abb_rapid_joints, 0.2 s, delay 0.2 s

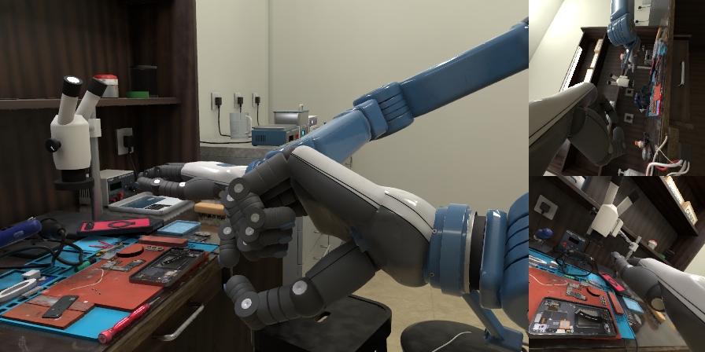R joints 65 0 -93 78 -3 -94 106, 838 147 57, 53 -10 -84, 78 -33 53, 42, tips 89 140 108, 36 197 145, 6 211 152, -24 190 153, -57 158 135. L joints -29 30 28 126 80 -22 -85, 601 504 141, 86 25 -45, -48 69 -54, 3, tips 25 -49 155, 25 -84 157, 9 -62 105, -14 -57 94, -30 -56 85. Torso joints 337. Camera 441 861 307, 30 -94 -18, -95 -31 0
T_ROB_R: MoveAbsJ [64.5,0.5,-92.9,77.8,-3.4,-93.9,106.1], vmax, fine, tool0;
T_ROB_R: g_MoveTo 42.3;
T_ROB_R: Set_thumb [89.1,140.2,108.4];
T_ROB_R: Set_index [36.3,196.9,144.7];
T_ROB_R: Set_middle [5.9,210.8,152.1];
T_ROB_R: Set_ring [-24.4,190.1,152.6];
T_ROB_R: Set_little [-56.6,158.0,135.4];
T_ROB_L: MoveAbsJ [-28.7,30.5,27.7,125.8,80.5,-22.1,-84.6], vmax, fine, tool0;
T_ROB_L: g_MoveTo 3.2;
T_ROB_L: Set_thumb [24.5,-48.6,154.5];
T_ROB_L: Set_index [25.5,-84.4,156.6];
T_ROB_L: Set_middle [9.1,-62.0,105.1];
T_ROB_L: Set_ring [-13.9,-57.1,93.7];
T_ROB_L: Set_little [-30.1,-55.7,84.5];
Set_torso [337.0];

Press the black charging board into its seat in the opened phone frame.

T_ROB_R: MoveAbsJ [64.5,0.4,-92.8,77.7,-3.3,-93.8,106.0], vmax, fine, tool0;
T_ROB_R: g_MoveTo 0.0;
T_ROB_R: Set_thumb [68.0,105.0,124.1];
T_ROB_R: Set_index [23.6,99.5,181.1];
T_ROB_R: Set_middle [6.1,92.6,156.3];
T_ROB_R: Set_ring [-18.8,101.4,157.6];
T_ROB_R: Set_little [-49.8,112.2,143.5];
T_ROB_L: g_MoveTo 3.5;
T_ROB_L: Set_thumb [24.5,-49.2,154.7];
T_ROB_L: Set_index [25.3,-84.3,156.6];
T_ROB_L: Set_middle [8.8,-61.6,105.2];
T_ROB_L: Set_ring [-14.0,-57.1,93.4];
T_ROB_L: Set_little [-30.2,-56.0,84.6];
